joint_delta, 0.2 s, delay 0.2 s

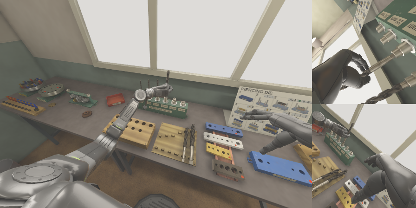R joints 90 85 -78 136 -100 42 -150, 387 -208 314, 24 29 -93, 81 46 36, 96, tips 15 -12 123, 21 106 124, 4 106 125, -13 107 122, -28 104 102. L joints 35 21 -13 83 79 -36 -138, 678 189 244, 100 -2 -1, 2 100 3, 17, tips 15 -30 125, 24 -63 125, 8 -63 125, -10 -43 56, -22 -42 50. Torso joints 373. Base. Head 21 41. Camera 72 30 626, 70 28 -66, 36 -93 0

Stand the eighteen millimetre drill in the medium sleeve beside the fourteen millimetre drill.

L474516504557466500563515t500507500i500493501m499492500r500502506l501503507 B500500500 E500500
